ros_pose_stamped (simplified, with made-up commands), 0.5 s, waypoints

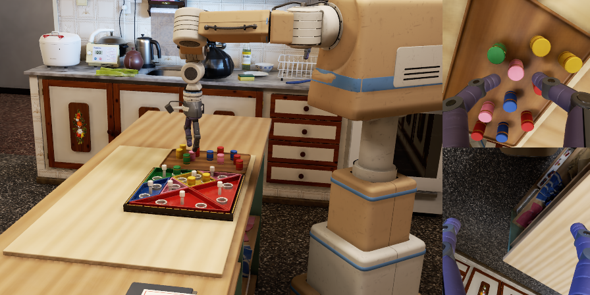R 400 -89 1172, 0 0 -100, 0 100 0, 126, tips 0 -74 146, 0 74 147. L 386 418 908, 0 0 -100, 99 -12 0, 36, tips 0 27 146, 0 -26 147. Base. Camera -1087 1093 1430, 84 -45 -31, -46 -89 3
right_pose: {position: {x: 0.3999, y: -0.0888, z: 1.1722}, orientation: {x: 0.000, y: -1.000, z: 0.001, w: 0.000}}
right_gripper: {position: 0.1261}
right_thumb: {thumb_x: 0.0000, thumb_y: -0.0744, thumb_z: 0.1461}
right_index: {index_x: 0.0000, index_y: 0.0736, index_z: 0.1467}
left_pose: {position: {x: 0.3862, y: 0.4180, z: 0.9080}, orientation: {x: -0.748, y: -0.663, z: -0.001, w: 0.001}}
left_gripper: {position: 0.0363}
left_thumb: {thumb_x: 0.0000, thumb_y: 0.0267, thumb_z: 0.1461}
left_index: {index_x: 0.0000, index_y: -0.0262, index_z: 0.1466}
base: {forward: 0.0000, left: 0.0000, turn_left: 0.000}

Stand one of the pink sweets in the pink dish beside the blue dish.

right_pose: {position: {x: 0.4002, y: -0.0891, z: 1.1721}, orientation: {x: 0.000, y: -1.000, z: 0.001, w: 0.001}}
left_pose: {position: {x: 0.3856, y: 0.4173, z: 0.8963}, orientation: {x: -0.748, y: -0.663, z: -0.002, w: 0.000}}
left_gripper: {position: 0.0261}
left_thumb: {thumb_x: 0.0000, thumb_y: 0.0217, thumb_z: 0.1461}
left_index: {index_x: 0.0000, index_y: -0.0212, index_z: 0.1466}
